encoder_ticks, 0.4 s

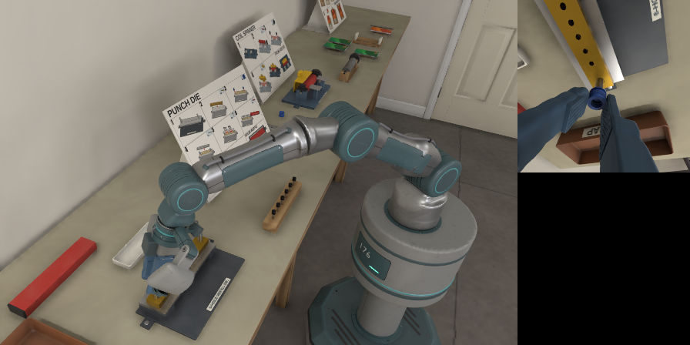R joints -1 54 47 1 61 1, 838 15 101, 31 2 -95, 0 100 2, 21. Torso joints 36. Base. Camera 940 584 820, -41 -69 -60, -88 47 6
2038,2659,2582,2059,2741,2056,21,36,0,0,2048

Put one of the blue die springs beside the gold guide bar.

2041,2668,2582,2065,2731,2052,0,36,0,0,2048
